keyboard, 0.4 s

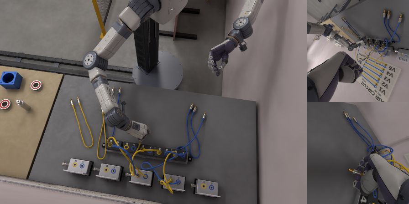R -75 1158 295, 1 98 -21, 100 -3 -9, 1, tips 17 35 106, 20 57 107, 6 45 63, -10 42 56, -22 41 51. L 268 853 492, -15 -4 -99, 86 -50 -11, 0, tips 14 -46 122, 22 -51 126, 4 -49 125, -13 -51 122, -28 -53 109. Base. Camera 1184, -1 92 38, 100 1 0

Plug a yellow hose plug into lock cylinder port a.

R> a1 r11 x1
